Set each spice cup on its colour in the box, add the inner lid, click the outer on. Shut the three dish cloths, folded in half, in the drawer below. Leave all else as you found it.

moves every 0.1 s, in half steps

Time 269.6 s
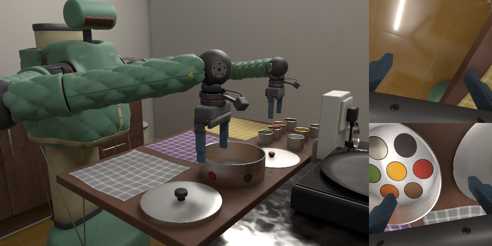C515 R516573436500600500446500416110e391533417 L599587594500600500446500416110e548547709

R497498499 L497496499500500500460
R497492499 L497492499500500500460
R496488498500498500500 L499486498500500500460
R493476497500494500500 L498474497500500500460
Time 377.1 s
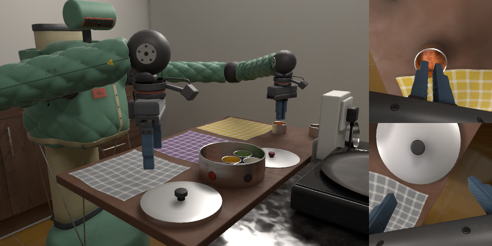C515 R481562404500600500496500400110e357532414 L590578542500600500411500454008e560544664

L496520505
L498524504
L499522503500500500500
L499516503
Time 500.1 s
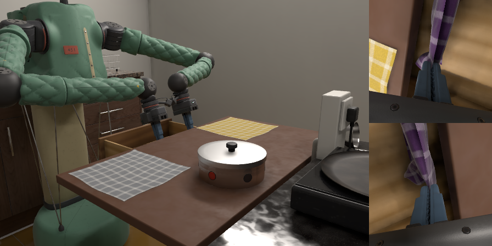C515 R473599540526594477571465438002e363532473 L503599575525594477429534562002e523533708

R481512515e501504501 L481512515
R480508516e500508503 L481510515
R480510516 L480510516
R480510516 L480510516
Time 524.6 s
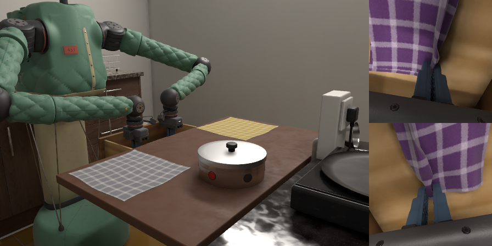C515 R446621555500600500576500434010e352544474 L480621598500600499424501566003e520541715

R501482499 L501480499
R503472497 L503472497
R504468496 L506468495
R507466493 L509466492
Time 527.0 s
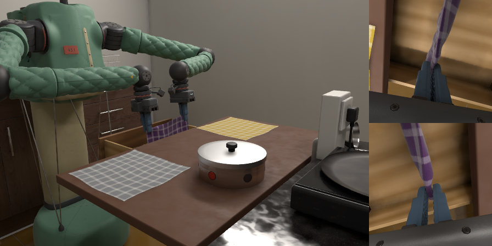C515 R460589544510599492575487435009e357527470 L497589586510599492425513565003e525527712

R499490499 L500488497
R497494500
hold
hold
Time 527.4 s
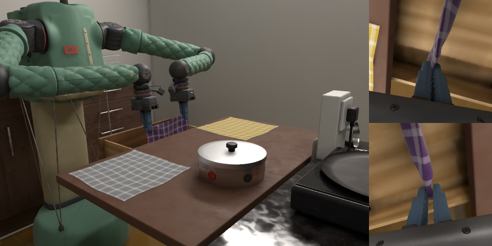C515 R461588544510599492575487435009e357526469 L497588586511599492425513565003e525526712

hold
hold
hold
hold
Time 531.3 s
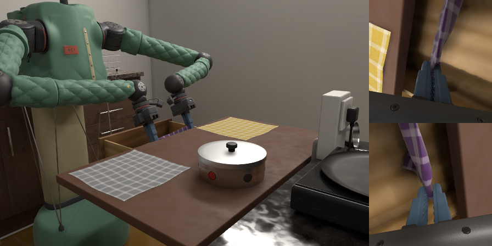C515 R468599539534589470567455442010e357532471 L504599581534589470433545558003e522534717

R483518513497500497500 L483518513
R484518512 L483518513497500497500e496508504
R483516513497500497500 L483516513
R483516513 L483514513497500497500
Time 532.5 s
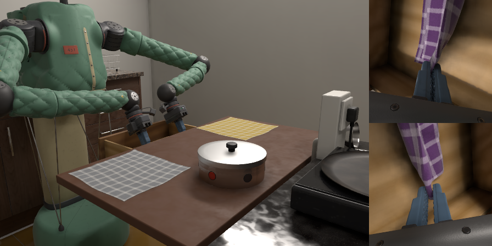C515 R460609545537587467566450443010e355540473 L496608587538587467434550556003e519539722

hold
L499498501
R496498501 L497500503
R494500503 L494500503
R491504505 L493502504
R491506505 L491504505
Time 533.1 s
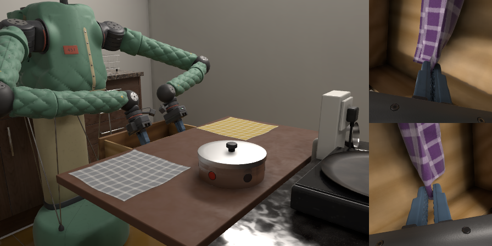C515 R459609546537587467566450443010e355540473 L496609588538587467434550556003e518539722

R491506505 L493506507
R493504507501500499500 L491504505
R493504507 L491504505
R491504505 L491504505
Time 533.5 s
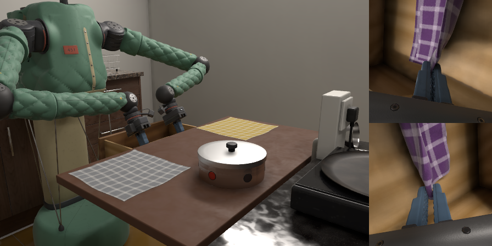C515 R458611547538587467565450443010e354542473 L494611589538586467434550556003e518540723

R491506505 L491506508501500499500
R490506507e503500500 L490506507
R490504507 L491506505
R491504505 L491504505
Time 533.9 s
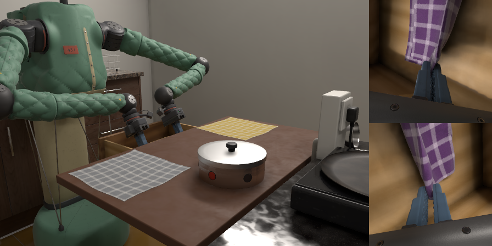C515 R456612549538587467565450443010e354542473 L493612590538587467435550557003e518541723

R491506505 L490504507
R490506507 L490504507
R490504507 L491504505
R491506505 L491504505
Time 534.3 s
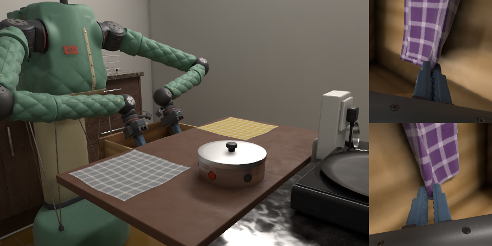C515 R455614550538587467565450443010e354543474 L491614592538587467435550557003e517542724

R491506505 L491506505
R493506507 L493506507
R493504507 L493506507
R491504505 L491504505
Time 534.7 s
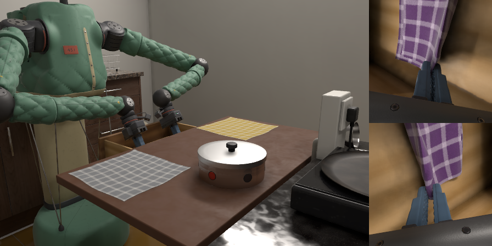C515 R454616551538587467565450443010e354545474 L490616593538587467435550557003e516543725

R491504505 L491506505
R491506505 L491506505
R491506505 L491504505
R491506505 L491504505
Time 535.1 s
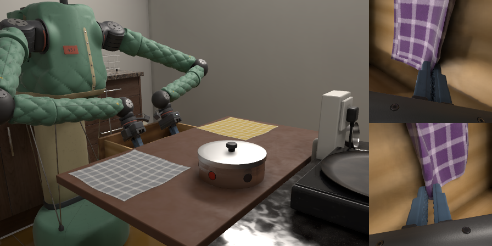C515 R452617552538587467565450443010e353546475 L489617594538587467435550557003e516543725

R491504505 L491504505
R493504504 L493504504
R494502503 L496502504
Le503496494
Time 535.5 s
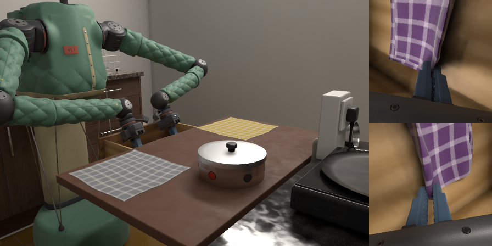C515 R451619553538587467565450443010e353547475 L488619595538587467435550557003e515544726

hold
hold
hold
R499496501500500500520 L497496500500500500527
R499496501501500501500 L497494500501500501500
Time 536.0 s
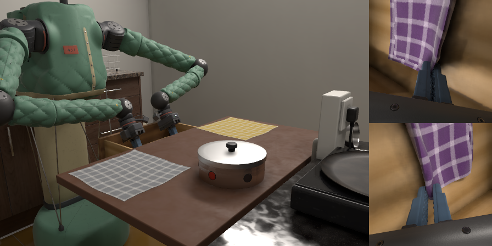C515 R451619553538587467565450443010e353547475 L488619595538587467435550557003e516543725

R497494500 L497492500503500503500
R497492500503500503500 L497492500503500503500
R496492501504500504500 L497492500503502503500
R497490500504500504500 L497492500504502504500
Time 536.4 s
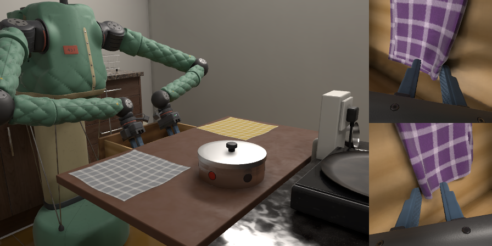C515 R451618553536588469567453442030e353546475 L487618595536588469434547558030e516542725

L499492499
L497494500
hold
hold
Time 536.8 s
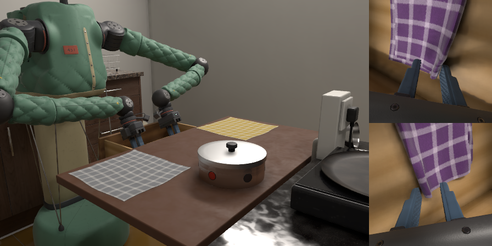C515 R451617553535589470567454442030e353546475 L487617595534589470433546559030e517542725

hold
R499496501501500501500 L497496500503500500500
hold
R496498501503500503500 L497498500503500503500
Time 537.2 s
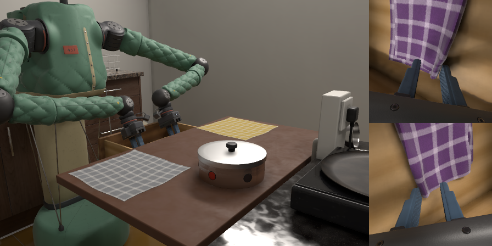C515 R451617553534589471567455441030e353546475 L487617595534589471433545559030e517542724

R494500503504500504500 L497498503504498504500
R494498503505500506500 L496498504505498506500
R494498503507500507500 L493498504507500507500
R494498503508500509500 L493498504508500509500
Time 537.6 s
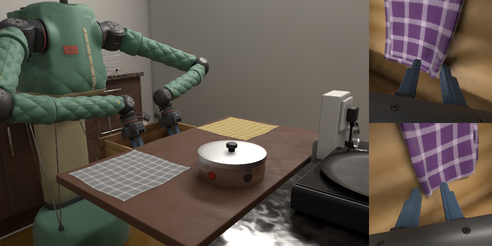C515 R450617554529592474569461440030e353545474 L487617596530592475431539561030e517541724

R496498504508500509500 L494496503508500509500
R496498504507500507500 L494498503507500507500
R493498504507500507500 L493498504507500507500
R493498504508500509500e503492497 L493498504508500509500
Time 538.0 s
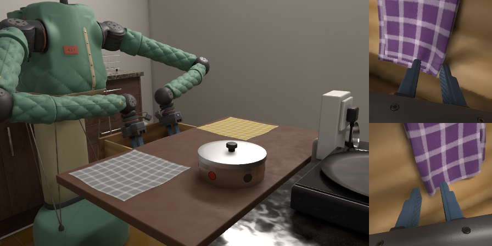C515 R449617555524595479572469438030e353545474 L486617597524595480429531562030e518541722

R493498504508500509500 L493498504507500510500
R493498504507500507500 L493500504505500509500
R493498504507500507500 L493498504507500507500
R493498504508500509500 L493498504508500509500
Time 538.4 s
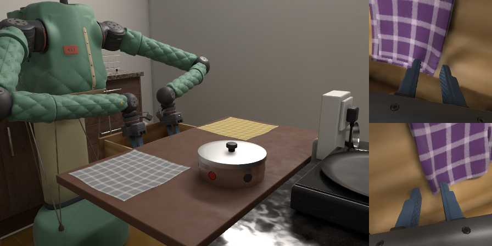C515 R448618555519597484573475436030e353544474 L485618597519597484427525564030e518540722

R493498504508500509500 L493498504508500509500
R493498507507500507500 L491498505507500507500
R493498507507500507500 L491496505507500507500
R490498507508500509500 L490496507508500509500
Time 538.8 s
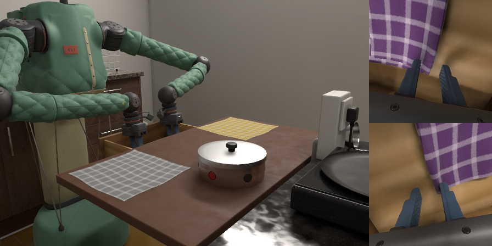C515 R447618557513599489574483435030e353544474 L484618598513599489426517565030e519539721

R490498507508500509500 L490498507508500509500
R490498507507498507500 L490498507507500507500
R488498508507500507500 L488496508507500507500
R488496508508500509500 L487494509508500509500
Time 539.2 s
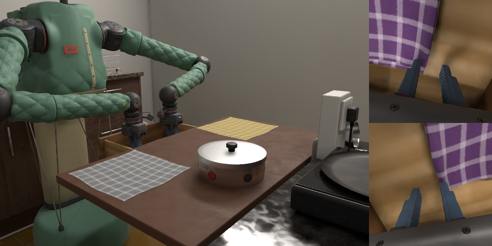C515 R445618558506600495575492435030e353544474 L482618600506600495425508566030e519539720

R487494509508500509500 L487494509508500509500
R487488509507500507500 L488490508507500507500
R488484508507500507500 L488484508507500507500
R491476505 L491474505
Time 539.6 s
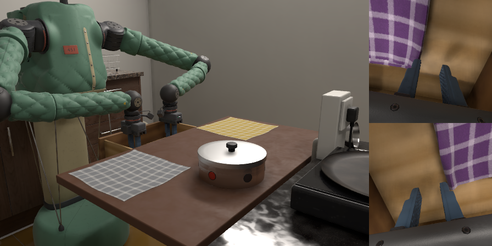C515 R443616560500600500576500435030e353544474 L480616602500600500425500566030e519539719

R496470501 L497468503
R497464500 L497464500e507484493
R499464501e509480495 L497466500
R499466501 L497466500
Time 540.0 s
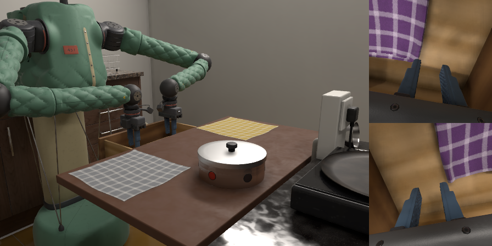C515 R443609560500600500576500435030e353541473 L479609602500600500425500566030e521535719

R497466500 L497466500
R497466500501500501500 L497464500
R499466499 L499464499
R500472500 L499470499
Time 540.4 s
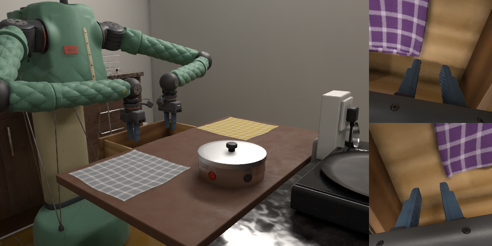C515 R443603560500600501576501435030e354537472 L479603602500600500425500566030e521533719

R497476500 L499476501
R497484500 L499484501
R497488500 L497488500500498500500
hold
